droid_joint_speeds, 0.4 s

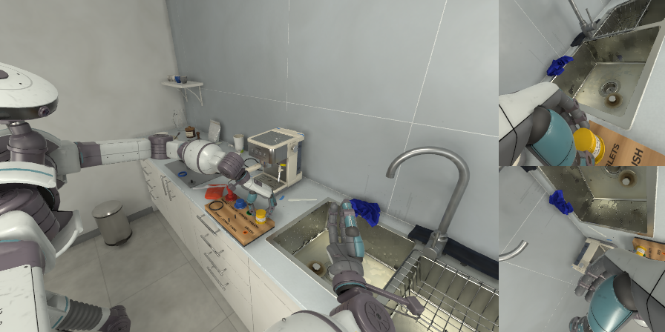R joints 115 91 -111 89 25 54 -117, 682 -590 325, 52 48 70, 47 53 -71, 36, tips 21 30 153, 34 86 155, 9 86 155. L joints 99 13 -86 92 52 -67 48, 722 -222 79, -2 3 -100, -81 58 3, 34, tips 21 -28 153, 35 -83 154, 9 -83 154. Torso joints 488. Base. Camera 217 -811 696, 55 71 -45, 77 -63 -5

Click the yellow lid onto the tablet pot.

[0.00, 0.00, 0.00, 0.00, 0.00, 0.00, 0.00, 0.70, 0.000, 0.000, 0.000, 0.000, 0.000, 0.000, 0.000, 0.000, 0.000, -0.02, 0.00, -0.01, -0.01, -0.02, 0.01, 0.00, 0.69, -0.005, 0.058, 0.013, 0.004, -0.028, 0.006, 0.002, -0.026, 0.008, 0.000, 0.000, 0.000, 0.000]
